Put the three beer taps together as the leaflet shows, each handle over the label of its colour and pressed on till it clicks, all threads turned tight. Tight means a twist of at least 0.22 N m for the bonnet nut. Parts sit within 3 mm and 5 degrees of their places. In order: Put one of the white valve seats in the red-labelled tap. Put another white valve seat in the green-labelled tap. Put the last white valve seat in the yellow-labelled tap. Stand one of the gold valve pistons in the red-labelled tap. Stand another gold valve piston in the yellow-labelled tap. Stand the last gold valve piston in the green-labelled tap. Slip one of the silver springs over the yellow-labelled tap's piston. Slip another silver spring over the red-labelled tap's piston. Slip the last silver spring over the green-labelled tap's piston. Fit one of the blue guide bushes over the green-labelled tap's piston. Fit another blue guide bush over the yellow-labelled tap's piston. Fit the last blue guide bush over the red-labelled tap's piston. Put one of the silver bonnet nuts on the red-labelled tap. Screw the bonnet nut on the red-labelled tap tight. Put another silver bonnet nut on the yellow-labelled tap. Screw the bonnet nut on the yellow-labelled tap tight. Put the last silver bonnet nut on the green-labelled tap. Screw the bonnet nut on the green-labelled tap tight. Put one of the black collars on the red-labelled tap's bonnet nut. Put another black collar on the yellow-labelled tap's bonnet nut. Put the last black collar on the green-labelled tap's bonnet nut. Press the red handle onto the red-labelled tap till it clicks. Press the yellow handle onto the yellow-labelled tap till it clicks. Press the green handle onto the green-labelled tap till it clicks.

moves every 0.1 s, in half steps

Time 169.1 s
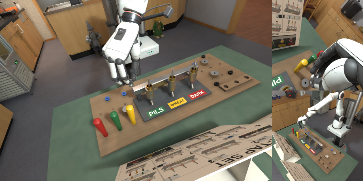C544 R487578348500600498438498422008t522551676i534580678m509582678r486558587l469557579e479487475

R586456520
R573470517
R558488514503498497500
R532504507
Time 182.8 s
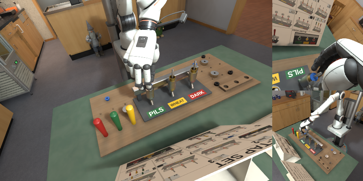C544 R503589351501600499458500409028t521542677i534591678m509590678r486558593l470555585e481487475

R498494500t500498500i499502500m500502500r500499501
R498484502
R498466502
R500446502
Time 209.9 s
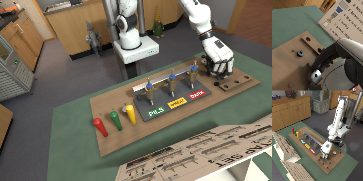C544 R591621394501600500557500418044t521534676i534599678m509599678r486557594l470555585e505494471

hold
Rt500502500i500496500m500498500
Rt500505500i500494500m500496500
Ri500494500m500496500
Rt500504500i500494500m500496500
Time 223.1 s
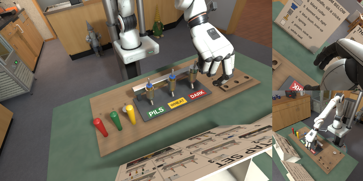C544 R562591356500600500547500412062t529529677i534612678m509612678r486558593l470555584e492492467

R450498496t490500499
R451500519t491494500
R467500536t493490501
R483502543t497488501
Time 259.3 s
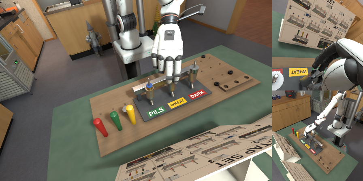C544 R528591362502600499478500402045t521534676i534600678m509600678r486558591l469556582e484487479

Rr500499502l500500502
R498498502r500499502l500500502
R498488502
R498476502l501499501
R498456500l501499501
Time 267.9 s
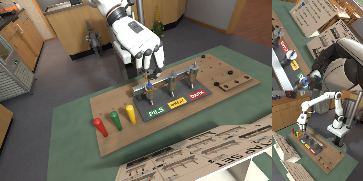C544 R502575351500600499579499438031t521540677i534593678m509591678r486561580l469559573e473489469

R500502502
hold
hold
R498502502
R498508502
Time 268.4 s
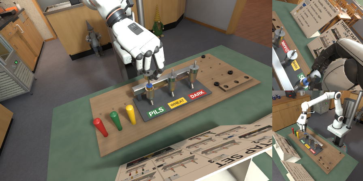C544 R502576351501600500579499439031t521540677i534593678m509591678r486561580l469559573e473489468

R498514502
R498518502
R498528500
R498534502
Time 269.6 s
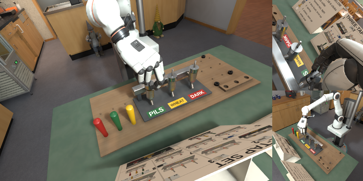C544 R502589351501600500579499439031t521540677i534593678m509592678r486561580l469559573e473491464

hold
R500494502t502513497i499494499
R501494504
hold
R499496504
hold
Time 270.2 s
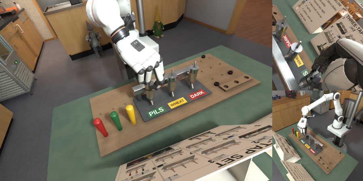C544 R502588351501600500579499439031t521540677i534593678m509591678r486561580l469559573e473490465

R497498503
R498500500
hold
R500498500
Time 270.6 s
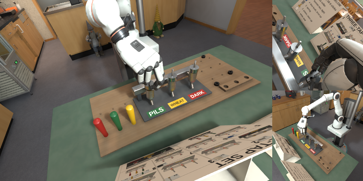C544 R502589351501600500579499439031t522540677i534593678m509591678r486561580l469559573e473491464

hold
R501498504
hold
hold
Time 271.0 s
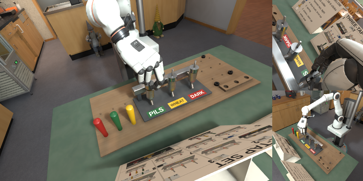C544 R502589351501600500579499439031t522540677i534593678m509591678r486561580l469559573e473491465

hold
R498498502500516500500
R499498504500530500500
R501500506500536500500
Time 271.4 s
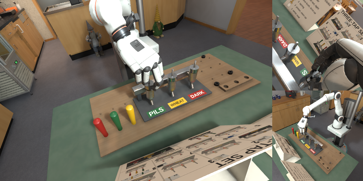C544 R502589351501600500569499428031t522540677i534593678m509591678r486561580l469559573e473490467

R501500504498538500500
R501502504498538500500
R501502504500534500500
R501502504500520500500
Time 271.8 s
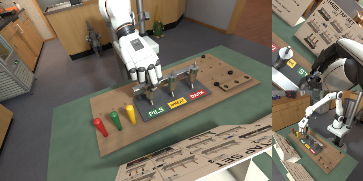C544 R502589351502600500548499412031t521540677i534593678m509592678r486561580l469559573e475488473

hold
hold
R500498502500500500500
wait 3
R500498502
hold
Rt504513497m499493497
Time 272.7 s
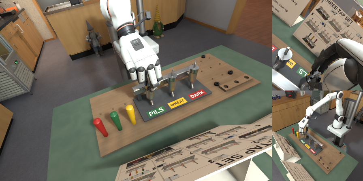C544 R502589351501600500547499412031t521540677i534593678m509592678r486561580l469559573e475487474

hold
Rt503512497
Rt501506499i499497499m500497499
Rt499500500i500501500m501500500
Rt499499500m501501500
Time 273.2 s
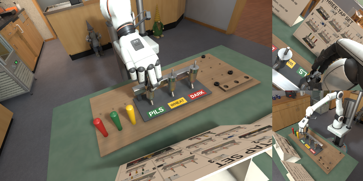C544 R502589351501600500547499412034t521538677i534594678m509592678r486561580l469559573e475487474

Rt500498500i500502500m500502500
Rt500498500i500502500m500503500
Rt500497500i500503500m500504500r501500500l499500500
Rt500492500i500508500m500510500r500500504l499500503
Rt500487500i500512500m500514500r500496508l500499505
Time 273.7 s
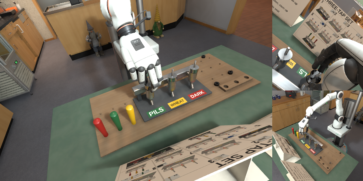C544 R502589351501600500547499412042t521534677i534598678m509598678r487561581l468559573e475487474

Rt500486500i500514500m500515500r499498505l502496506
Rm500509500r500496506l502497507
Rr500497505l501500504
Rl500501504
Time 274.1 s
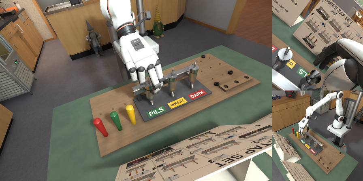C544 R502589351501600500547499412069t521521677i534611678m509612678r486557588l470556580e475487474

Rr500500503l500500503
Rr500501502
R500504480r500501502
R503510446r500501502l501499501
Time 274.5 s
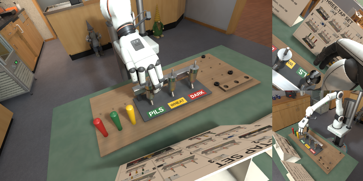C544 R502589349501600499547499412071t521520677i534612678m509612678r486556593l469556584e475488472

R508512453
R518506496
R530498518t502506500
R540498516t505508500
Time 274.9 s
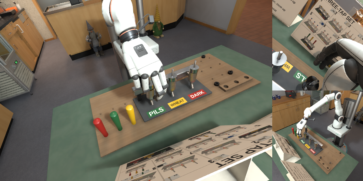C544 R505591345501600500548500412078t517513677i534612678m509612678r486557594l470555585e476490467

R543498499t506511500
R541498481498500500500t506514500
R525498466t502516499
R507498456t498514499
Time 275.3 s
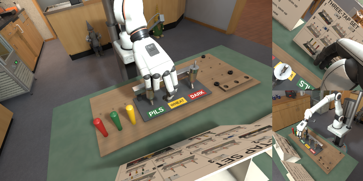C544 R514591342501600500547500412070t527521677i534612678m509612678r486557594l470555585e478491464

R485498458t496509499
R464498467t494503500
R452498488t493498500
R449498511t493494500
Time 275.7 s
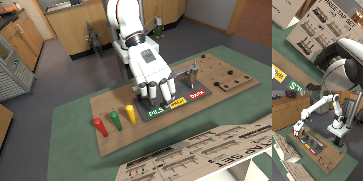C544 R508591335501600500547500412058t524533676i534612678m509612678r486557594l470555585e477493459

R462498531t495490501
R477500544t498487501
R498502546t502486501
R518502543t505488501
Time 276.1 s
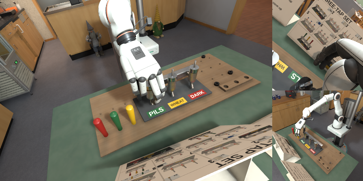C544 R502591340501600499548499412065t514526676i534612678m509612678r486557594l470555585e475490465

R534500534t508492501
R541498520t510498501
R541498499t510504501
R539498481t507508500
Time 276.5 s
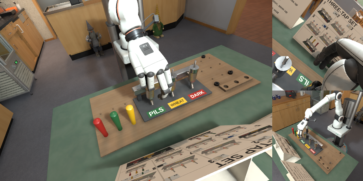C544 R509591346501600499548499412081t520510677i534612678m509612678r486557594l470555585e477490468

R526498468t504511500
R507498458t500513500
R485498458t497511500
R464498467t493508500
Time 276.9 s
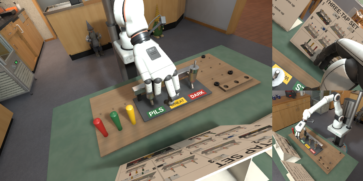C544 R513591337501600500547500412068t530523677i534612678m509612678r486557594l470555585e478493460

R450498486t491503500
R449498511t490497500
R460500531t492491500
R477502544t496487500
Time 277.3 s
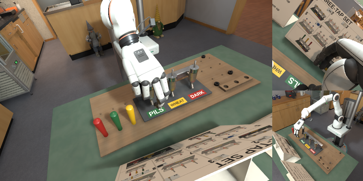C544 R505590336501600500547499412058t519533676i534612678m509612678r486557594l470555585e476492461

R498502547t501486501
R518500543t504488501
R532500532t508492501
R541500518t510498501
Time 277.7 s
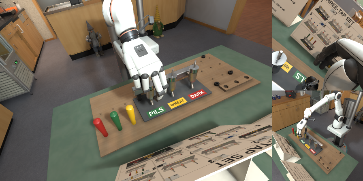C544 R505591345501600499548499412078t514513676i534612678m509612678r486557594l470555585e476489468

R541498501t510504501
R539498483t508509500
R526498468t504512500
R507498458t500513500
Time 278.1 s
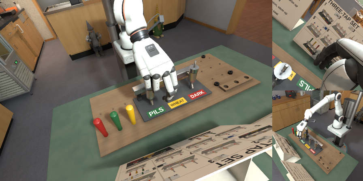C544 R514591342501600500547500412077t527514677i534612678m509612678r486557594l470555585e478491464

R485496458t497511500
R464496467t493507499
R452498486t491502499
R449500509t490496500
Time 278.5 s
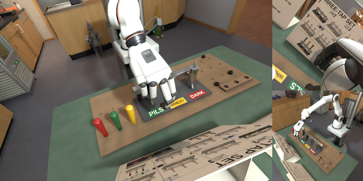C544 R509591335501600500547500412059t526532675i534612678m509612678r486557594l470555585e477493459

R458500532t492491501
R477502546t496488501
R498502547t501487501
R517500541t505489501
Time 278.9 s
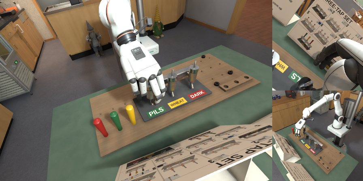C544 R502591341501600499548499412068t513523676i534612678m509612678r486557594l470555585e475490465

R532500532t508493501
R541500520t510498501
R541498501t510504501
R539498483t508508501
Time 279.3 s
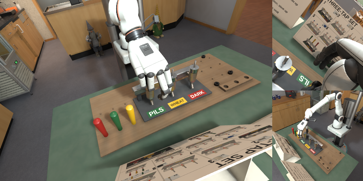C544 R510591345501600499548499412081t521510677i534612678m509612678r486557594l470555585e477490467

R525498466t504511500
R507498456t500513500
R485496458t497512499
R464496467t493508499
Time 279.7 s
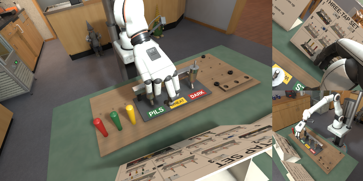C544 R513591337501600500547500412067t530524677i534612678m509612678r486557594l470555585e478493460

R452498486t491502499
R449500511t490496500
R460500531t493492501
R477502544t496488501
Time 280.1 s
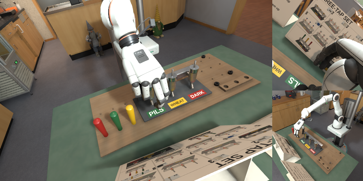C544 R504591337501600499547499412060t517531675i534612678m509612678r486557594l470555585e476492461

R492502539t501487501
R499500523t504488501
Rt507492501
Rt507496501
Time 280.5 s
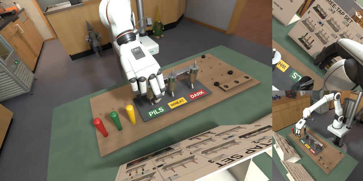C544 R502591341501600499548499412074t516517676i534612678m509612678r486557594l470555585e475490465

Rt508499501
Rt507501501
R507500515t507504500
R519500529t506506500
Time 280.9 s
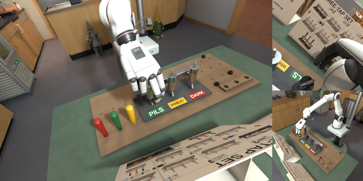C544 R502591342501600499548499412077t520514677i534612678m509612678r486557594l470555585e475490465

R531500530t506507500
R541498520t506508500
R545498500t505510500
R543498480t502510499
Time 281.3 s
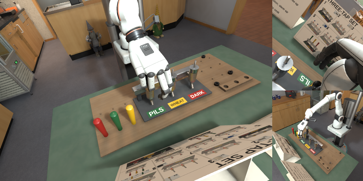C544 R510592346501600499548499412073t526518677i534612678m509612678r486557594l470555585e477489468

R527498463t499508499
R506498454t497505499
R482500457t496502500
R462498465t495499500
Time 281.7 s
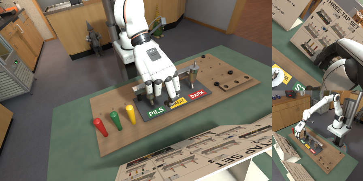C544 R513592337501600500547500412064t526527676i534612678m509612678r486557594l470555585e479493460

R450498486t494496501
R447500511t495494501
R456502534t496490501
R476500548t499489501
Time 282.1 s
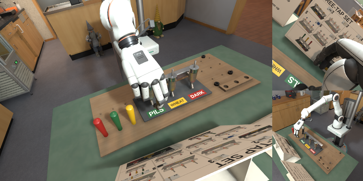C544 R503592337501600499548499412064t518527676i534612678m509612678r486557594l470555585e476492461

R501500551t502490500
R518500547t505497500i500499499m500499499
R514498546t506501500i500495500m500494500
R494494548t505502500i500495500m500495500
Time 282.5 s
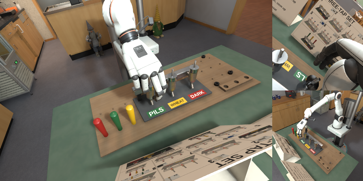C544 R504592346501600499548499412072t519518676i534610678m509610678r486557594l470555585e475489469

R486492538i500495500m500495500
R490494519i500495500m500495500
R497498507t501503500i500499500m500499500
Rt501508500i500498500m500498500r500501498l500501498
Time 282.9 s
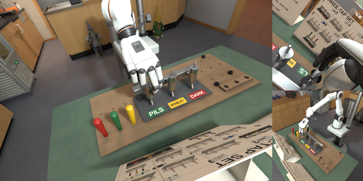C544 R502591351501600499547499412064t521519676i534604678m509604678r486557594l470555585e475488473

Rt500506500i500498500m500498500r499500500l500500499
Rt500505500
Rt500505500r500500501l500500501
hold
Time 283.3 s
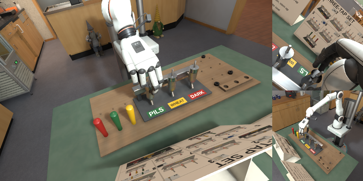C544 R502591351501600499547499412055t521526676i534602678m509602678r486557594l470555584e475488473

Rt500504500i500497500m500497500
Rt500504500i500495500m500495500
Rt500504500i500495500m500495500
Rt500504500i500495500m500495500
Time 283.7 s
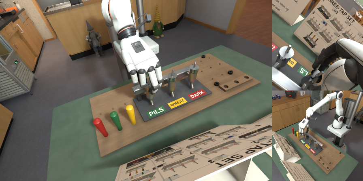C544 R502591351501600499547499412045t522531676i534598678m509598678r486557594l470556585e475488473

Rt500504500i500495500m500495500
Rt500504500i500495500m500495500
Rt500504500i500495500m500495500
Rt500504500i500499500m500500499
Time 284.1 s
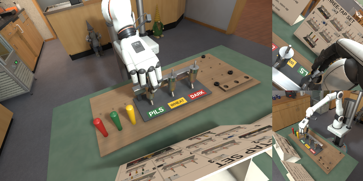C544 R502591351501600499547499412036t522536677i534593678m509593679r486557594l470556585e475488473

Rt499504500m500501499
Rt499505500
Rt500505499i499495499m500495499r500500499
Rt501514496i498489497m500490497r500500496l501500497
Rt502523493i498485496m499485495
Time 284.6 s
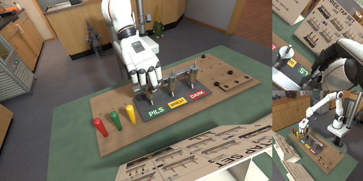C544 R502591351501600499547499412032t521540676i534592678m509593678r486557593l470556584e475488473

Rt503525492i498485496m499486495r500500496l501501496
R498498502500504500500t503525492i498485496m499486495r500500496l501501496
R498498502500516500500r500500496
R498498502500530500500r500501496l500501497
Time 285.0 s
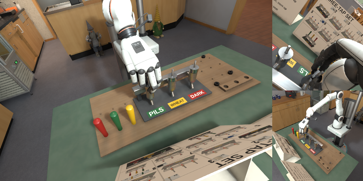C544 R502591351501600500545499411030t521540676i534591678m508592677r486557588l470557579e475487474

R498498502500536500500r499501496l500501497
R498498502500536502500
R498498502500536502500r499501496l500501497
R498498502498536502500
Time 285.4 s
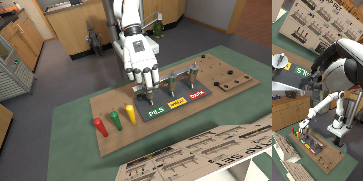C544 R502591351502600500521500402030t520540676i534591678m508592678r486558584l470558576e476487477

R498498502498536502500t506525493r500501497l500501497
R498498502500538502500
R498498502500538500500r500502498
R498498502500536500500
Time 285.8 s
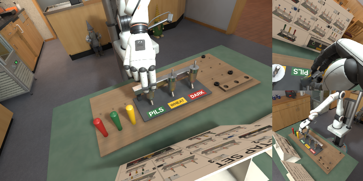C544 R503591351502600499491499400030t517540676i535590678m508592678r486559580l469559573e478486478

R497498503500530502500t509526493r499502499
R497498503500522502500
R498498502500498500500t512526493
hold
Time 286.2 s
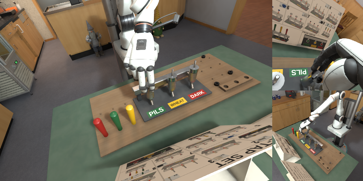C544 R503591351501600498478499403030t516540676i535590678m509593678r485560579l469559573e479487477

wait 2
Rt513526492
Rt511522494i497488496m500487495
Rt505509498i499495498m500495498
Rt499500500i500501500m500501500
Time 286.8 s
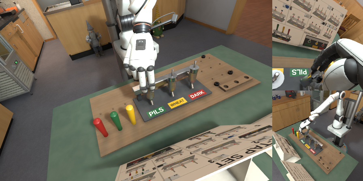C544 R503591351502600499482499402030t517540676i535590678m509593678r485560579l469559573e479487477

Rt500499500i500501500
Rt500498500i500502500m500501500
Rt501498500i500502500m500502500
Rt501496500i499504500m500504500r500500501l500500501
Rt503495500i499508500m500505500r501496504l500500504
